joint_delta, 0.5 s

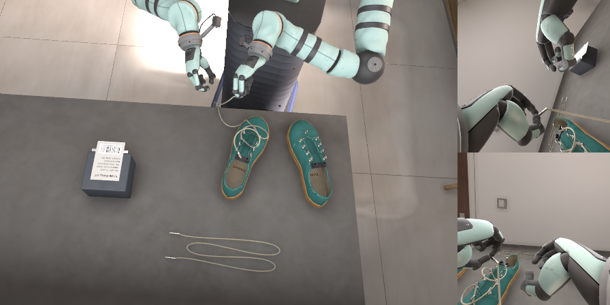R joints 35 49 -30 127 41 -61 101, 506 -99 187, 29 68 -67, 95 -13 29, 8, tips 15 25 91, 15 53 92, 5 37 62. L joints 66 27 -63 116 32 -114 96, 515 -10 191, 61 14 -78, -77 33 -54, 0, tips 15 -31 91, 16 -42 92, 5 -37 53. Torso joints 252. Base. Camera 1020 49 1014, -39 -5 -92, -28 96 6

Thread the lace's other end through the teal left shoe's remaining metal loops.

R579423465451589419574501t500499500i501500500m500500500 L501506489510483492493500t502492496i502509494m500500500 B500500500
